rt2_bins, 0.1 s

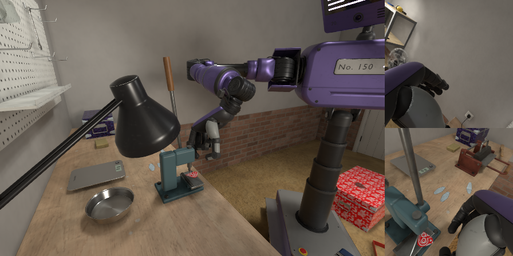R 558 -692 90, 42 2 -91, -44 -87 -23, 21, tips 29 48 196, 29 116 198, 11 76 130, -17 70 115, -37 68 104. L 726 3 659, 24 -90 -35, -97 -23 -8, 168, tips 26 19 216, 37 -182 218, 7 -183 219, -22 -184 213, -49 -181 180. Camera 1214 -529 459, -90 -29 -32, -30 95 -1

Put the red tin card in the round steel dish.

0 130 131 125 127 140 118 223 128 128 128 128 128 128 128 128 128 128 128 128 128 128 128 128 128 128 128 128 128 0 128 128 128 128 128 128 128 128 128 128 128 128 128 128 128
